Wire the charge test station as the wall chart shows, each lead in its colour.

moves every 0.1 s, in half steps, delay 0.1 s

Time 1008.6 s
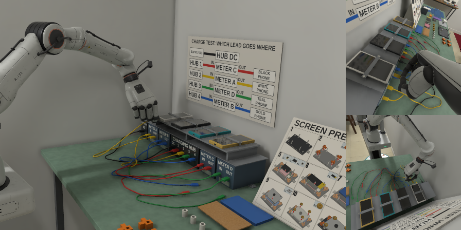C514 R480604624514593533550522417000t525557655i527574658m509564589r485561579l468560572e400514540

R504498499
R504498499
R504498499
Rt501511495
R504498501t501512493i502488492
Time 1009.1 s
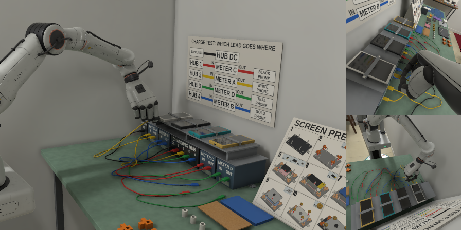C514 R480604624514593533550522417000t525557655i527574658m509564589r485561579l468560572e400515540

Rt502514492i503486491
Rt502516491i503484490
Rt503518490i504483489
Rt503519489i504481488
hold
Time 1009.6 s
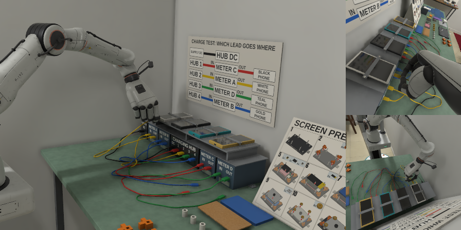C514 R480604624514593533550522417000t525557655i527574657m509564589r485561579l468560572e400515540

R501496498502500501500
R501496498507498504500
R503496497510498507500
R503496497510498507500
R504494499510498507500
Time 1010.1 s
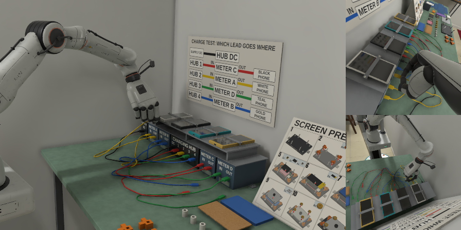C514 R480604624509592539550529419000t525557655i527574657m509564589r485561579l468560572e401513538

R504494499510500507500
R503496497508500506500
hold
hold
R502496499502498501500
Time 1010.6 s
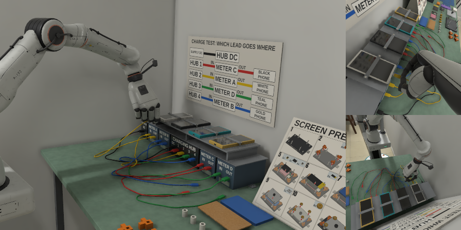C514 R480604624506590544549536420000t525557655i527573657m509564589r485561579l468560572e401511536

R504498501505498503500
R506498500507500504500
hold
R506496500502500501500
hold
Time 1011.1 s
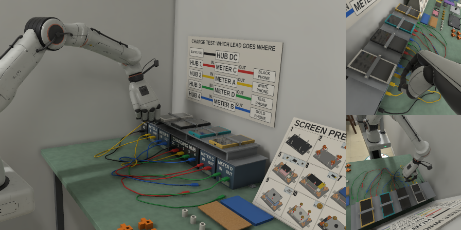C514 R480604625503588547548540422000t525557655i527573657m509564589r485561579l468560572e402511535

hold
hold
R506496500
hold
R509496502
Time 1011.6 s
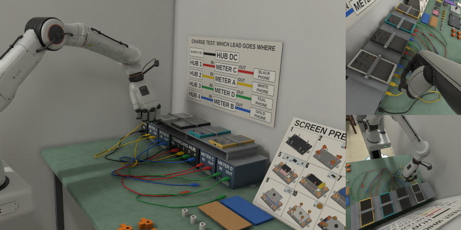C514 R481604625503588547548540422000t525557655i527574657m509564589r485561579l468560572e402511535

hold
R509496502
hold
hold
R509494504
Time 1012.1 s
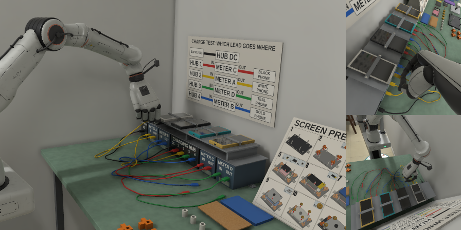C514 R481604625503588547548540422000t524557655i527574658m509564589r485561579l468560572e402511535

R511494503
R512496505
R512496505
hold
R509494502502498499500
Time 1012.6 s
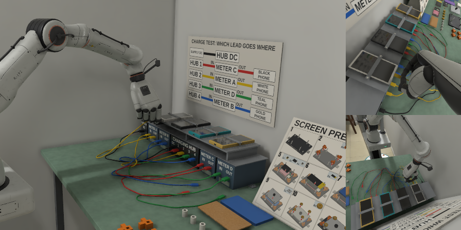C514 R481604625503588547548540422000t524557655i527574658m509564589r485561579l468560572e403512535

hold
hold
R504496499t502517491i503484489m500500501r500499501l501499501
R499496496t501506495i501495494m500497505r501498506l500500504
Rt500495500i499507498m500497511r501497511l502497509
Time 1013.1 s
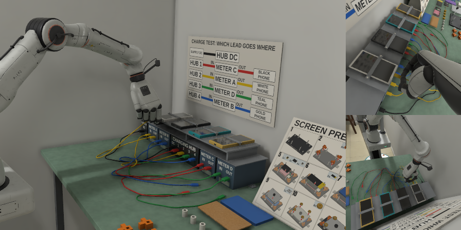C514 R481603625503588548548541422000t525557655i527574658m509564589r485561580l468559572e403511535

R499496496t499491500i498511499m500499509r500498508l501497507
R492496492t500489501i499512501m500500506l501498504
R482496488t500493500i499506501m500500503r500500503l500500502
R485498490t500498500m499500503r500500503l500500502
Rm499500503r500500503l500500502
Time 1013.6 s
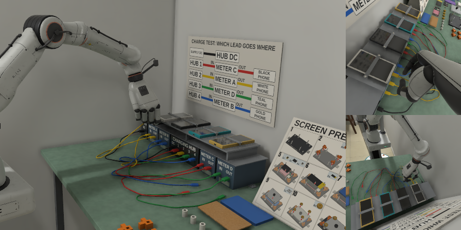C514 R479603624503588548548541423005t524547655i525586657m509561601r486558590l469557581e401509533

Rm500500503r500499502l501500502
Rm500500503r500499502
R498494494m500501503l501499502
R491474476498504499500
R485456452498510499500
